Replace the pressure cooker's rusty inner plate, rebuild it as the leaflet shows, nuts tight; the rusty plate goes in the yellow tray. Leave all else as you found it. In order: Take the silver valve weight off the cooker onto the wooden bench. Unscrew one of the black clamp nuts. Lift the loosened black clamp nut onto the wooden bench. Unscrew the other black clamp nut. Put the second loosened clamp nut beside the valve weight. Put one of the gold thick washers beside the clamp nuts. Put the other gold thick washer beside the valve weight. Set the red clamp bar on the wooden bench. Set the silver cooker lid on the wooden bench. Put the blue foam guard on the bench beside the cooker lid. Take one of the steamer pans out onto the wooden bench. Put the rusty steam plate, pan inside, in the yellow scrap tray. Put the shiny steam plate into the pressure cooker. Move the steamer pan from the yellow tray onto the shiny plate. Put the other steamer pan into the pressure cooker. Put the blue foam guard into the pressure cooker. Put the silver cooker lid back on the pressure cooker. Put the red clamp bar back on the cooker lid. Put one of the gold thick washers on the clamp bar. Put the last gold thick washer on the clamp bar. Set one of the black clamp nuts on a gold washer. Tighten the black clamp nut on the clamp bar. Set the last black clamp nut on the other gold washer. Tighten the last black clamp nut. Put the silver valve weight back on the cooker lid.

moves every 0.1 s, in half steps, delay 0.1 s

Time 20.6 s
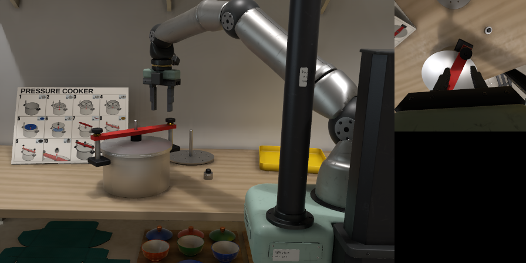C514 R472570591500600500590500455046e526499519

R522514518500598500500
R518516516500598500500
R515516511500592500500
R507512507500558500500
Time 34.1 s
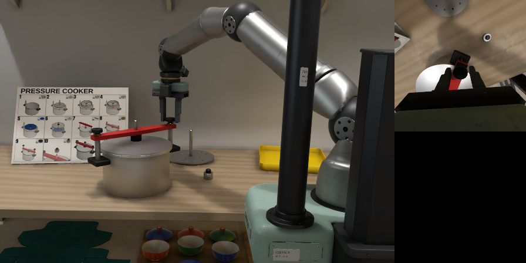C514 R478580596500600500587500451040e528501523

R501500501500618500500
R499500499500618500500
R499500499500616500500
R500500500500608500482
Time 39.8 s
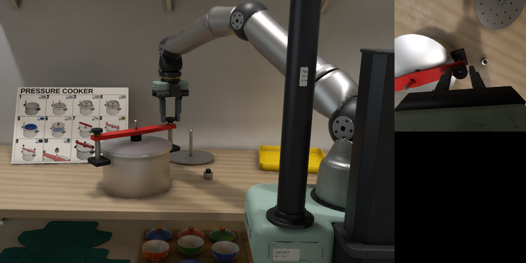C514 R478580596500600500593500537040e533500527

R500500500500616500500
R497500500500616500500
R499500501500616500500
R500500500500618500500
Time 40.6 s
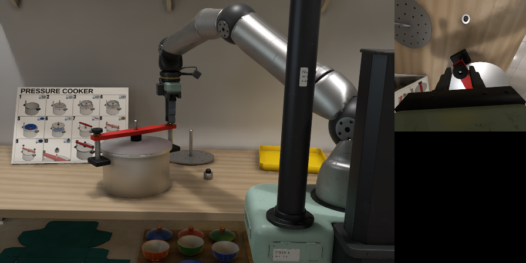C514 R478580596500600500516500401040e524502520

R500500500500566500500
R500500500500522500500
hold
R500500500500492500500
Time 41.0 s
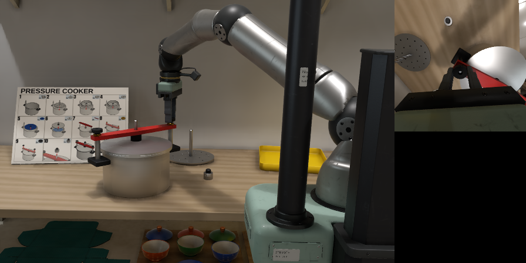C514 R478580596500600500475500403030e522503519

R500500500500450500491
R500500500500406500500
R500500500500386500500
R500500500500384500500
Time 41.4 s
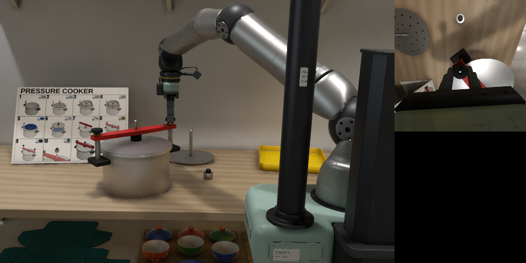C514 R478580595500600500523500403030e523502520

R500500500501384501500
R500500500501384501500
R500500500501384501500
R499500501500384500500
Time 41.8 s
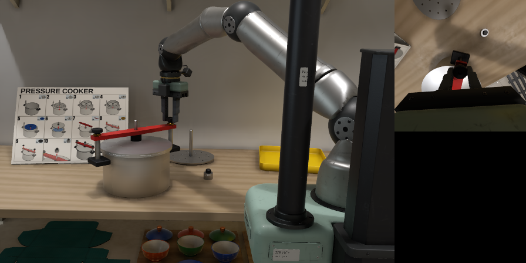C514 R478580595500600500590500456030e528501523

R499500501500382500500e515498511
R499500501501382501500
R499500501500384500500
R499500501500384500500
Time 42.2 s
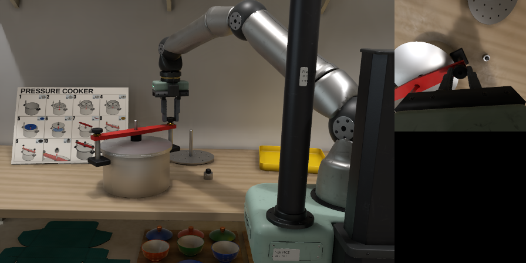C514 R478580595500600500590500543030e531500526

R499500501500384500500
R499500501500382500500
R499500501500382500500
R499500501500384500500
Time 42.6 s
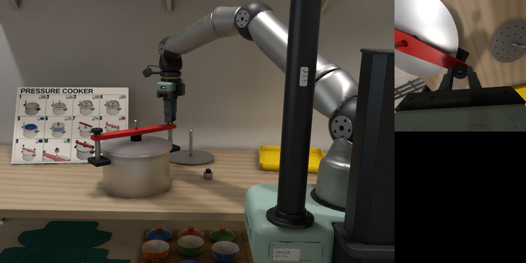C514 R478580595500600500523500597030e536500529

R499500501500384500500
R499500501500384500500
R500500500500384500500
R500500500500382500500
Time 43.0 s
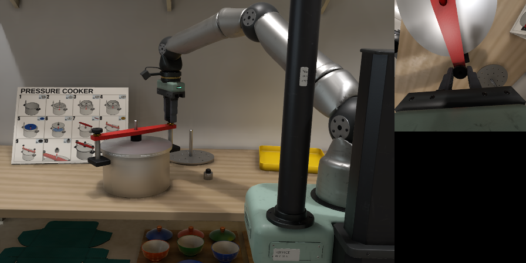C514 R478580596500600500439500579030e540501532

R500500500500382500500
R500500500500384500500
R500500500500384500500
R500500500500390500500
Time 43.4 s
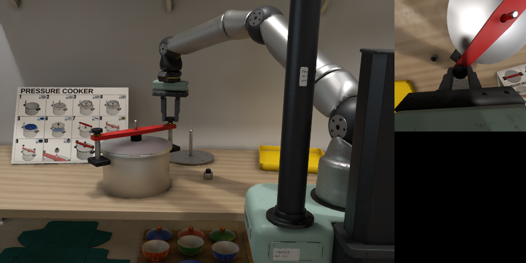C514 R478580596500600500400500502030e544502536

R500500500500432500500
R500500500500478500500
hold
hold
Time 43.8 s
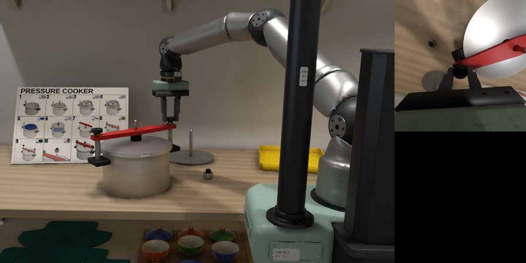C514 R478580596500600500408500462030e546504538

R500500500500500500510
hold
hold
hold
R500500500500526500500
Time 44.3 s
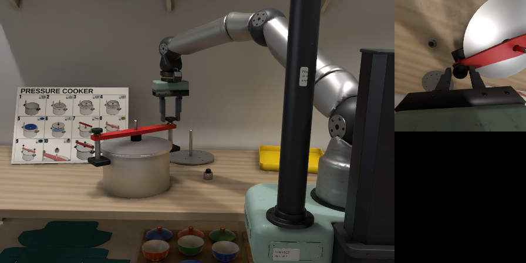C514 R478580596500600500408500462040e546504538

R500500500500574500500
R499500499500606500500
R500500500500616500500
R500500500500616500500
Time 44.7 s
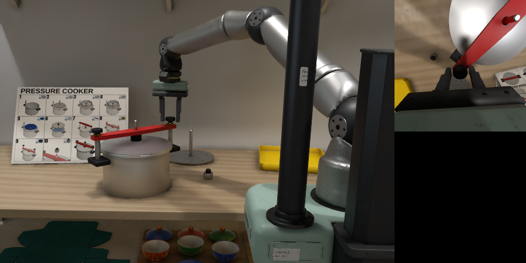C514 R478580595500600500402500519040e544502536

R500500500499616499500
R500500500499616499500
R500500500500618500500
R500500500500616500500
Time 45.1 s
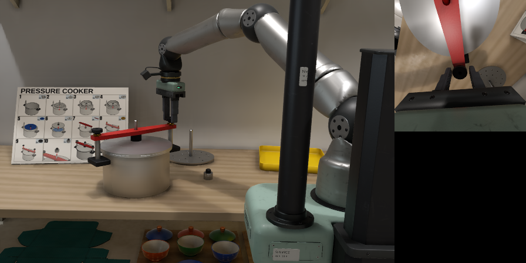C514 R478580596500600500454500589040e540501533

R500500500500616500500
R500500500500616500500
R500500500500616500500
R500500500500618500500e475500480
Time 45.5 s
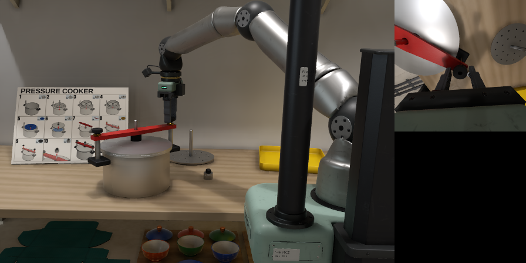C514 R478580596500600500540500592040e536500529

R500500500500618500500
R499500499500616500500
R500500500500616500500
R500500500500616500500
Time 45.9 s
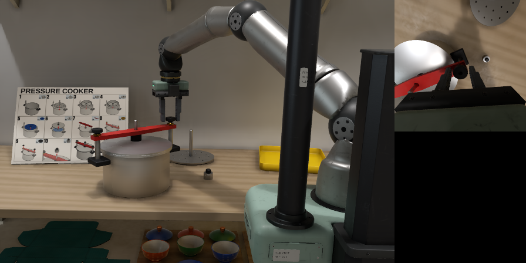C514 R478580596500600500597500526040e531500525

R500500500500616500500
R500500500499616501500
R500500500499618501500
R500500500500616500500
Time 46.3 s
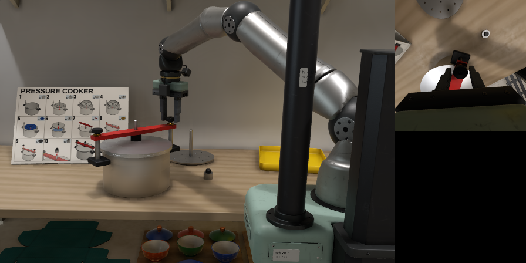C514 R478580596500600500581500441040e528501523

R500500500500616500500
R500500500500616500500
R500500500500618500500
R500502500500590500482
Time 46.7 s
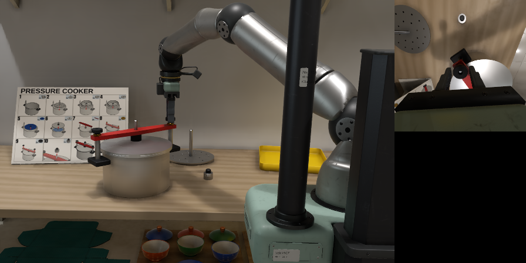C514 R478580596500600500505500400040e524502520

R500502500500542500500
hold
hold
R500500500500474500500
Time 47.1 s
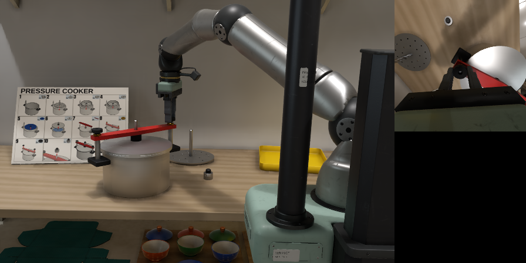C514 R478580596500600500475500403030e522503519

R500500500500428500500
R501500501500396500500
R501500501500386500500
R501500501500386500500
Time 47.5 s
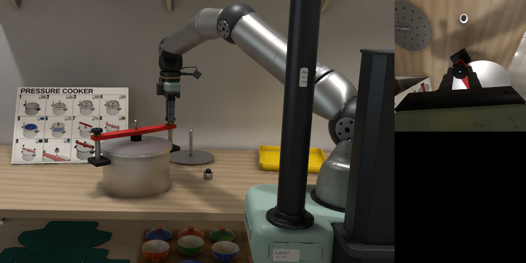C514 R478580595500600500532500405030e524502520

R501500501500386500500
R501500501500386500500
R501500501500386500500
R500500503500386500500e512498508
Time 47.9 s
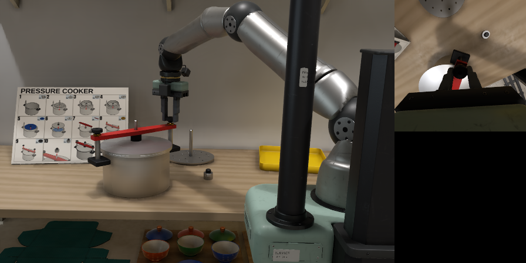C514 R478580595500600500593500464030e528501523

R500500503501386501500
R500500503501386501500
R500500503500386500500
R499500501501386501500
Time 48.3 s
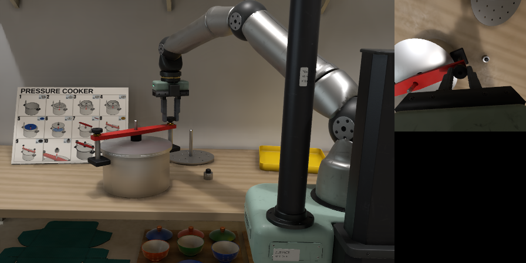C514 R478580595500600500588500548030e531500526

R499500501501386501500
R499500501500386500500
R499500501500386500500
R499500501500386500500
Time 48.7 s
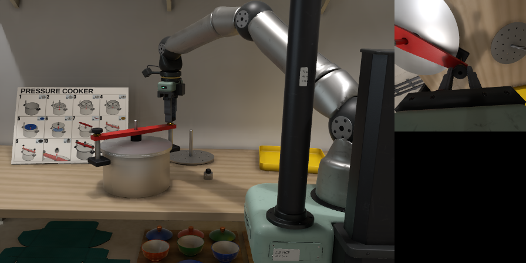C514 R478580595500600500520500598030e535500529

R499500501500386500500
R497500500500386500500
R497500500500386500500
R499500499499386501500
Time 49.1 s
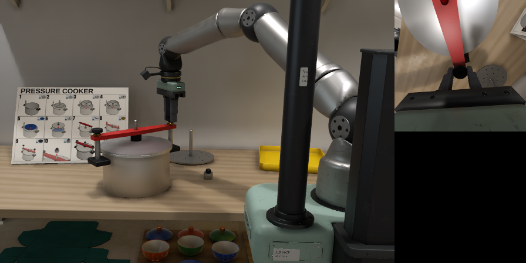C514 R478580596500600500438500578030e539501532

R499500499499386501500
R499498499500386500500
R500496500500386500500
R500496500500412500500
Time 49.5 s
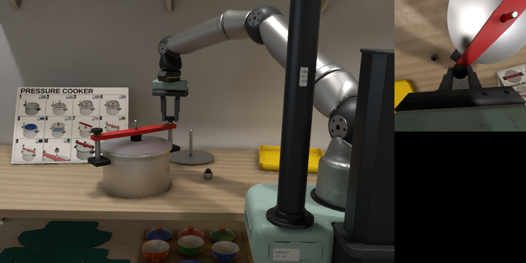C514 R478579596500600500400500502030e543502536

R500498500499458501500
hold
hold
R500482500500502500500
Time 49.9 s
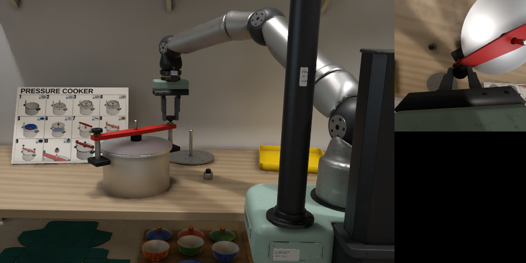C514 R478579596500600500404500473030e545503537

R504464501500508500500
R519460512500530500500
R538470527500556500500
R557502542500572500500
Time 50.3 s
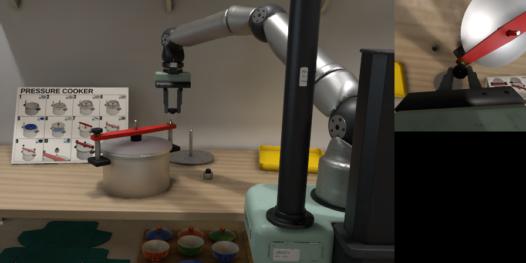C514 R481572597499600500401499489030e546501536

R568534550500578500500
R565562547499572499500
R555580541500562500500
R542594531501550499500
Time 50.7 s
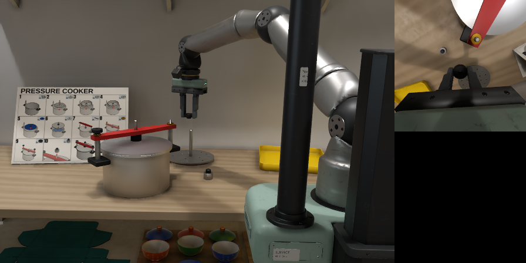C514 R495581608500600500410500543030e550502539

R535598524501540499500
R526602519500532500500
R520604513500526500500
R513604509500522500500
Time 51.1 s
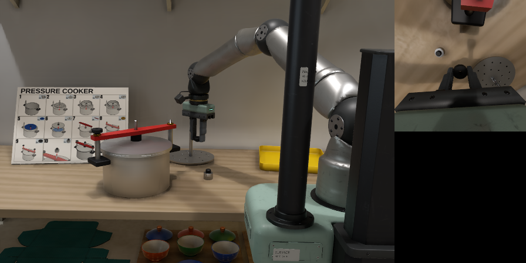C514 R502603613500600500426500568030e551510544

R506602505501516501500
R503584503501510501500
R503562500500506500500
R500542500500504500500
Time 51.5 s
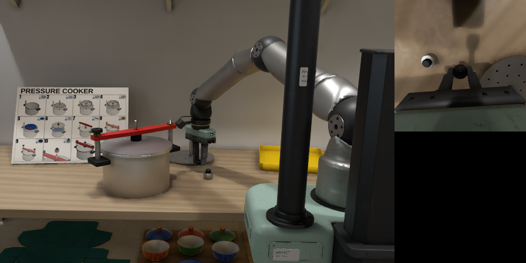C514 R503624614500600500434500575030e549521548

R500530500
R500514500
R500502500
R500500500
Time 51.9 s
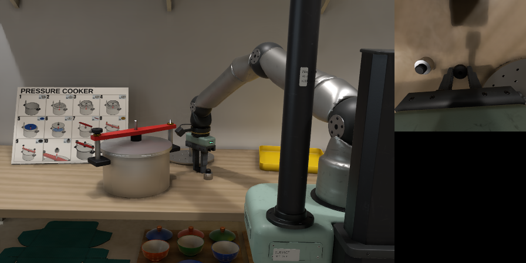C514 R503629614500600500435500576030e549526549

hold
R500500500500500500516
hold
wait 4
R500472500500504500500
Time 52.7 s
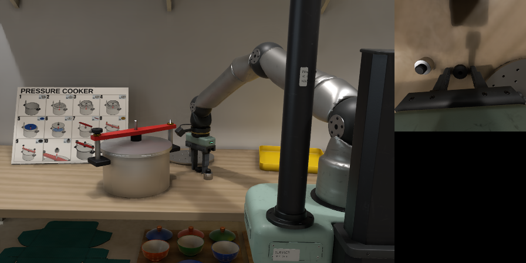C514 R503629614500600500435500576046e549526549

R499440499500508500500
R498416490500520500500
R497408480500534500500
R492404468500544500500
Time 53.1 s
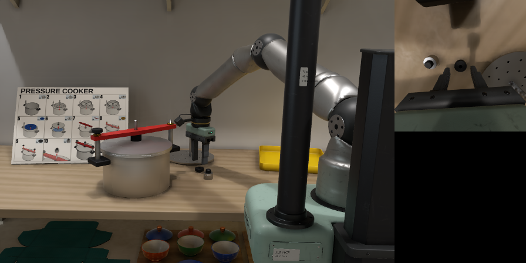C514 R503618613500600500442500581046e549518547

R487410452499550499500
R481418441499556499500
R478426436500560500500
R474432429500564500500
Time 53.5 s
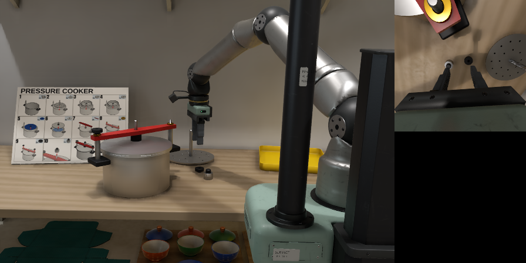C514 R500598603500600500476500597046e549500537

R468438426499568499500e475442433
R461446425497570500500
R454452424497572500500
R448456424499576499500
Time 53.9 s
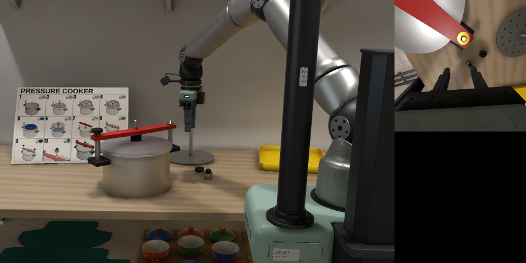C514 R493584587500600500527500596046e544487523

R441460426500578500500
R433468432500580500500
R427472437500582500500
R419478443499584499500
